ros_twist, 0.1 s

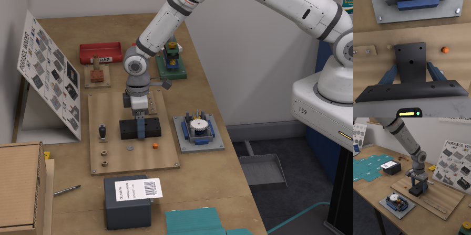R 515 -377 22, -1 0 -100, 46 89 0, 81. Base. Camera 1316 889 1020, -50 -67 -54, -80 60 0

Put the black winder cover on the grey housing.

twist: {linear: {x: 0.000, y: 0.000, z: 0.000}, angular: {x: 0.00, y: 0.00, z: 0.00}}
gripper: {position: 0.075}
cmd_vel: {linear: {x: 0.000, y: 0.000}, angular: {z: 0.00}}
